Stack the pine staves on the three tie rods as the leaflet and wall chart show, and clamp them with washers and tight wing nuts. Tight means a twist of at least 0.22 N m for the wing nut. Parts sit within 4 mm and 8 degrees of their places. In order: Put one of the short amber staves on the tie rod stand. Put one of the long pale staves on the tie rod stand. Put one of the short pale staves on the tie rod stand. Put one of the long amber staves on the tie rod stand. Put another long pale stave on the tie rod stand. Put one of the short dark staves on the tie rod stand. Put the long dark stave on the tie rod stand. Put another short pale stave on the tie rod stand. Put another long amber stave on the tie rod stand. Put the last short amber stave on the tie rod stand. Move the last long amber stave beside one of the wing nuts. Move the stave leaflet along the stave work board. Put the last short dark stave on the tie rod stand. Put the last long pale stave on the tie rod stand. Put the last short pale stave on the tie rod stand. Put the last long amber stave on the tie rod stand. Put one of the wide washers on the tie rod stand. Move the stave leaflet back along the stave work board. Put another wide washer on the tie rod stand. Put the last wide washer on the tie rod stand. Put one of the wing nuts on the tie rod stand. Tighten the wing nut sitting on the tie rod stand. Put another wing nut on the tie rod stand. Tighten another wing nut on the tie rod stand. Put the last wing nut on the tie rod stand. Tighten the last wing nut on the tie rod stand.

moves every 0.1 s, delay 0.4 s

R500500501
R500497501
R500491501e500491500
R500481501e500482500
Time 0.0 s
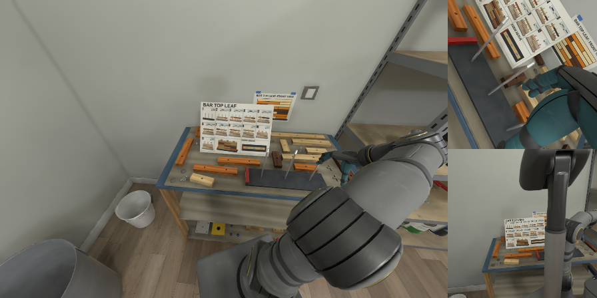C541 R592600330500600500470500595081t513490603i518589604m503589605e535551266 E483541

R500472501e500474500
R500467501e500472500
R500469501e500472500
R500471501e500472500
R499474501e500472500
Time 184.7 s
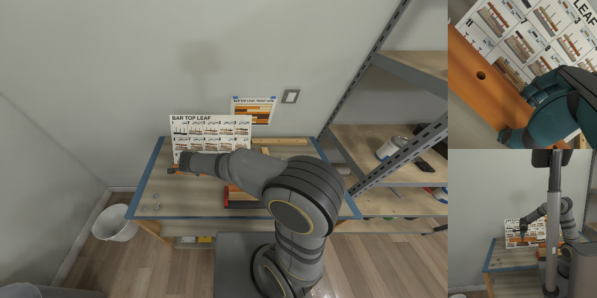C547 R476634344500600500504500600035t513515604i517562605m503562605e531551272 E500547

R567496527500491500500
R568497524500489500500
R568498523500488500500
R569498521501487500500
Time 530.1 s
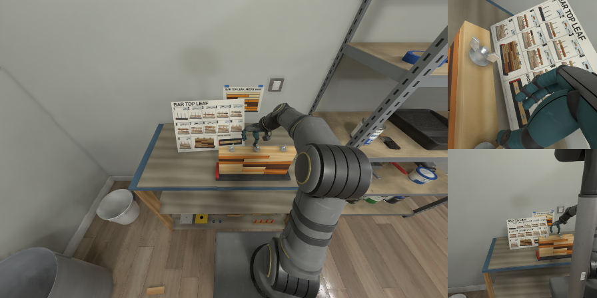C547 R531623374500600500424500565041t514513604i518567606m504567606e546554285 E500547

Rt497498500
hold
R502501501500496500500
R504501502500490500500
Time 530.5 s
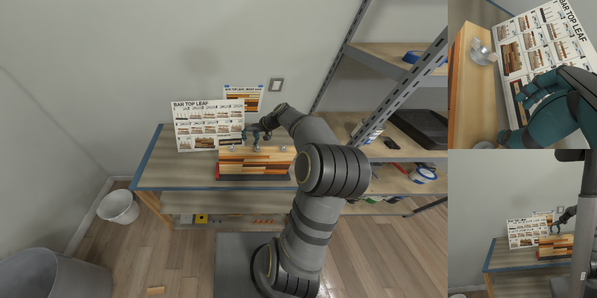C547 R532623375500600500423500564041t513514605i518567606m504567606e546554285 E500547

R506501502500485500500
R508500501500482500500t497498500
R507500499500484500500
R506500499500489500500t495497499
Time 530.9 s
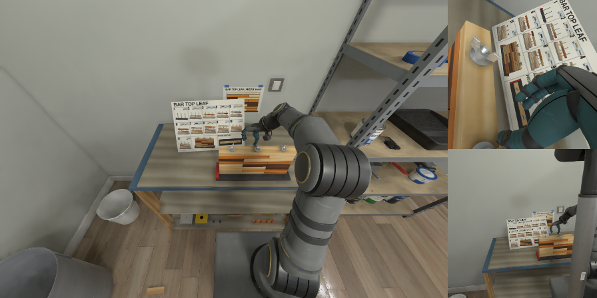C547 R532623375500600500423500563041t513513605i518567606m504567606e546554286 E500547

Rt495495499
hold
Rt494492500
Rt494492500
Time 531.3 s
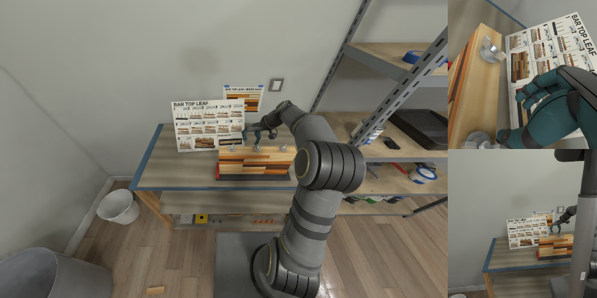C547 R533623375500600500413500549040t514515605i518567606m504567606e549556289 E500547

Rt494491500
R499500500t494491500
R495498500t494490500
R495493499t494490500
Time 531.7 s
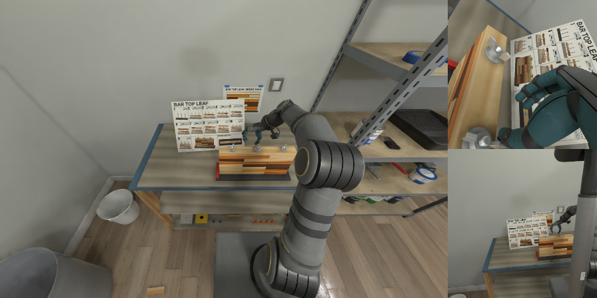C547 R533623374500600501411500545039t514516604i518567606m504567606e549557290 E500547

R499489495500501500500
R514489483500505500500
R527493471500510500500t500497500
R526497472t502500500
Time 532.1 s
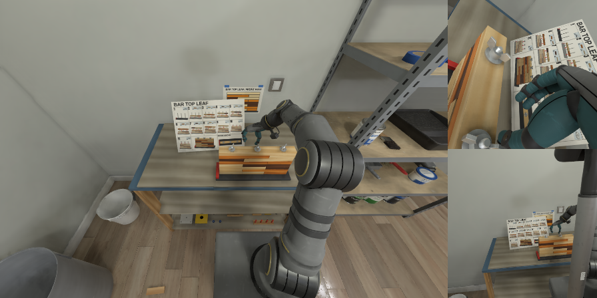C547 R532623374500600501411500545043t511511604i518567606m504567606e548557290 E500547

R515499483499506501500t504505500
Rt504506500
hold
hold
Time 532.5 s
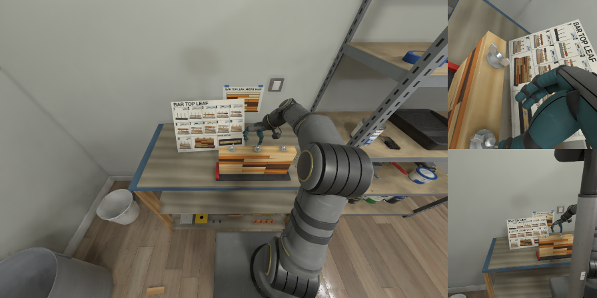C547 R535620370500600501413500549048t508506604i518567606m504567606e548554284 E500547

Rt501501500
R501501500500493500500t501505500i500494499m500494499
R502505501500482499500t501511500i500488499m500488499
R503508501500478499500t500512500i500487500m500488500
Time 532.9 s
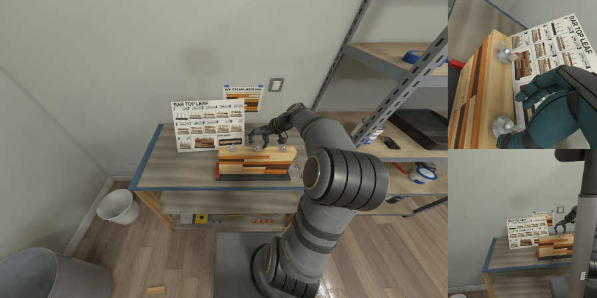C547 R539620366499600500416499553044t512511604i518567606m504567606e548552280 E500547

R503510502500483500500t500511500i500490500m500490500
R501508501500499500500t500503500i500495500m500496500
R499504499500517500500t500503500i500497500m500497500
R498501499500531500500t500499500i500499500m499500500
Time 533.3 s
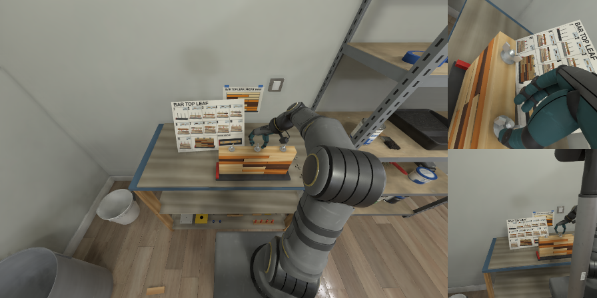C547 R539621366500600500409500541025t513520604i518557605m504557605e549554284 E500547

R498500499500538500500t501506498i500495498m500498499
R499500501500540500500t500502500i500499500m500499500
R499500502500540500500t500504499i500497499
R499499502501540500500t501510497i499495498m500497499
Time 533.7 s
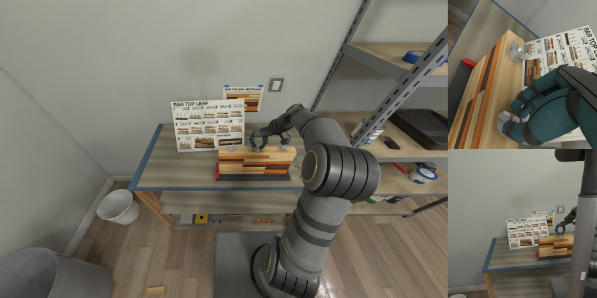C547 R539623366500600500411500545015t513524604i518552606m504552605e549554285 E500547

R498499502501540500500t502511497i499494498
R499499503500541500500t503509498i500497499
R499500503500541500500i500499500
R499500504500541500500t505508498
